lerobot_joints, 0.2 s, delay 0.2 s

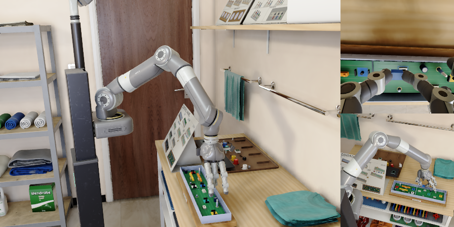R joints 36 54 -34 86 19 57 5, 383 -549 93, -1 -5 -100, -19 -98 6, 15, tips 0 -21 175, 30 96 176, 0 18 177, -30 95 176. Torso joints 822. Base. Camera -190 -1717 738, 31 92 -26, 94 -33 -4
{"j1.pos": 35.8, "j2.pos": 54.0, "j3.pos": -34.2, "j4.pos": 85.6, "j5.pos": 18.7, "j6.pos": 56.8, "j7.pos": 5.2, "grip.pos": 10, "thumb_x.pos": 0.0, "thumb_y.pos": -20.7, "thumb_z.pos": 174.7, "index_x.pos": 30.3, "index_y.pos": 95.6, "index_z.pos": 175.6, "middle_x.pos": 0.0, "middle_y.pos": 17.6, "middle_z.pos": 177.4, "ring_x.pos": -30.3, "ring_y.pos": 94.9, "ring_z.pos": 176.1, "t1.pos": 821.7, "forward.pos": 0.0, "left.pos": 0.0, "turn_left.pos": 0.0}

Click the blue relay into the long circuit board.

{"j1.pos": 37.9, "j2.pos": 55.4, "j3.pos": -33.8, "j4.pos": 84.4, "j5.pos": 19.5, "j6.pos": 55.8, "j7.pos": 4.3, "grip.pos": 0, "thumb_x.pos": 0.0, "thumb_y.pos": 2.3, "thumb_z.pos": 164.0, "index_x.pos": 30.3, "index_y.pos": 95.8, "index_z.pos": 175.4, "middle_x.pos": 0.0, "middle_y.pos": -20.3, "middle_z.pos": 157.4, "ring_x.pos": -30.3, "ring_y.pos": 94.8, "ring_z.pos": 176.1, "t1.pos": 821.7, "forward.pos": 0.1, "left.pos": 0.0, "turn_left.pos": 0.0}
